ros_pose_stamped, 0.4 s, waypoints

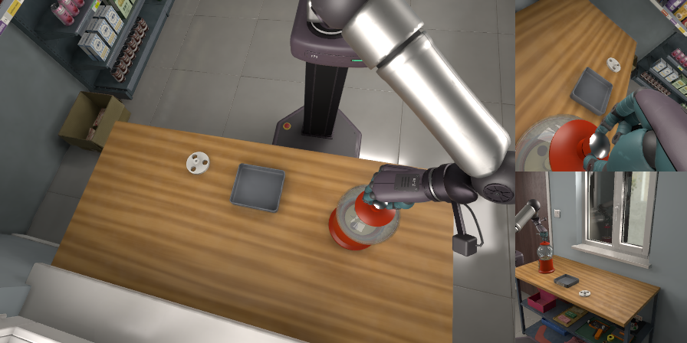R 553 175 319, 0 0 -100, -5 -100 0, 13, tips 16 26 124, 15 65 125, 7 43 73, -10 40 65, -22 39 59. Base. Camera 735 27 939, -31 -20 -93, -23 96 -14
pose: {position: {x: 0.5532, y: 0.1752, z: 0.3193}, orientation: {x: 1.000, y: -0.024, z: 0.001, w: 0.001}}
gripper: {position: 0.0135}
thumb: {thumb_x: 0.0156, thumb_y: 0.0258, thumb_z: 0.1240}
index: {index_x: 0.0153, index_y: 0.0653, index_z: 0.1252}
middle: {middle_x: 0.0066, middle_y: 0.0432, middle_z: 0.0735}
ring: {ring_x: -0.0099, ring_y: 0.0401, ring_z: 0.0651}
little: {little_x: -0.0216, little_y: 0.0388, little_z: 0.0588}
base: {forward: 0.0000, left: 0.0000, turn_left: 0.000}

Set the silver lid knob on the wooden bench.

pose: {position: {x: 0.5529, y: 0.1754, z: 0.3197}, orientation: {x: 0.904, y: 0.427, z: 0.000, w: 0.000}}
gripper: {position: 0.0000}
thumb: {thumb_x: 0.0156, thumb_y: 0.0378, thumb_z: 0.1210}
index: {index_x: 0.0166, index_y: 0.0540, index_z: 0.1225}
middle: {middle_x: 0.0067, middle_y: 0.0433, middle_z: 0.0683}
ring: {ring_x: -0.0099, ring_y: 0.0400, ring_z: 0.0609}
little: {little_x: -0.0204, little_y: 0.0398, little_z: 0.0552}
